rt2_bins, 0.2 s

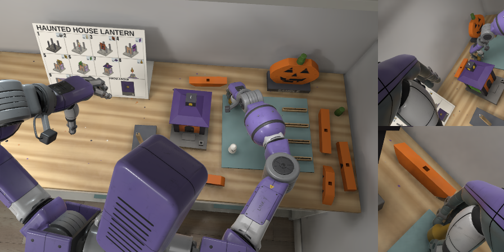R 694 -174 30, 0 0 -100, 92 39 0, 19, tips 16 31 124, 24 64 125, 6 65 125, -10 40 61. L 351 180 501, 0 0 -100, -91 42 0, 96, tips 15 12 123, 21 -106 124, 4 -106 125, -13 -107 122. Base. Camera 111 -113 1146, 36 8 -93, 20 -98 0

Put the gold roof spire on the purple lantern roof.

0 128 128 142 128 128 128 244 128 128 128 128 128 128 128 128 128 128 128 126 128 128 128 128 128 128 0 128 128 128 128 128 128 128 128 128 128 128 128 128 128 128
